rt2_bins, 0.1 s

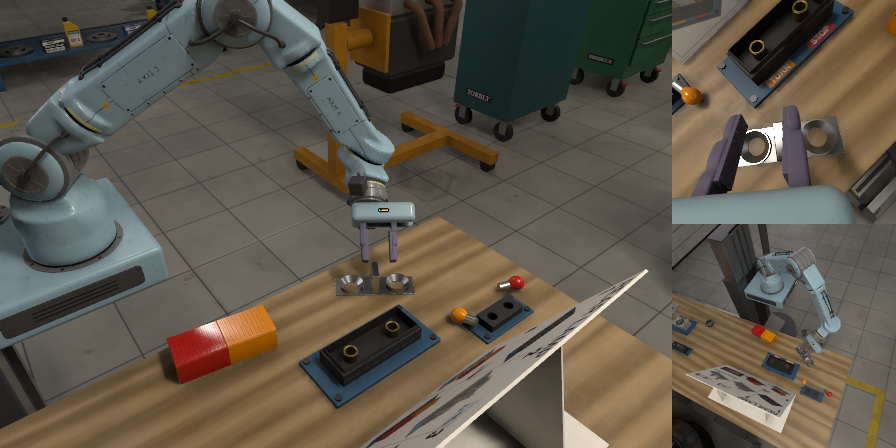R 435 -381 80, -50 -66 -57, -80 60 1, 34. Base. Camera 2 -877 606, 49 66 -58, 80 -60 -1

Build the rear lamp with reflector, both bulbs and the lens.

0 130 129 121 127 128 128 135 128 128 128
